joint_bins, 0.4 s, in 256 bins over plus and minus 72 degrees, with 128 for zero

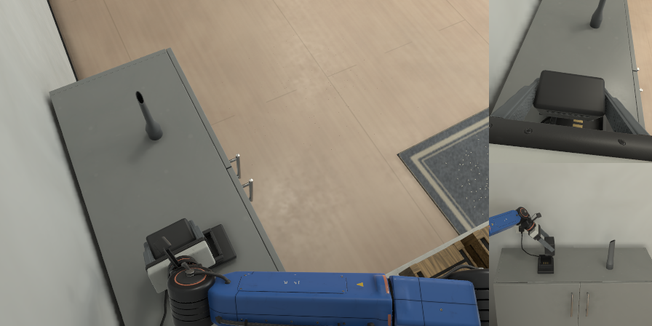R joints 28 5 95 -42 62 74, 790 -535 930, 3 -69 -72, -100 -4 -1, 104. Camera 730 -205 1891, -17 -40 -90, -90 43 -2

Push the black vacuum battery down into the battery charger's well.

126 126 131 127 130 133 187
